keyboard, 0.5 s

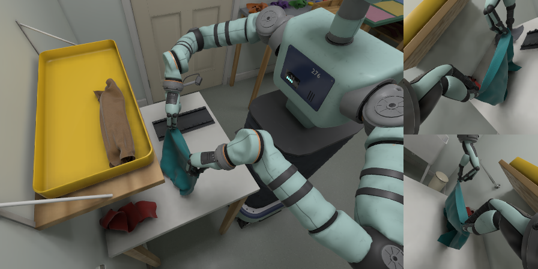R -76 532 429, -3 99 -17, -13 -17 -98, 0, tips 12 33 105, 14 45 106, 3 44 106. L -1 533 263, -17 98 0, 98 17 -2, 0, tips 12 -32 105, 18 -40 105, 3 -40 104. Base. Camera 709, 2 80 59, 100 -3 0

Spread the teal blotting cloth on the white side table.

R> d33 f44 w15 i2 L> d33 f44 w15 l2
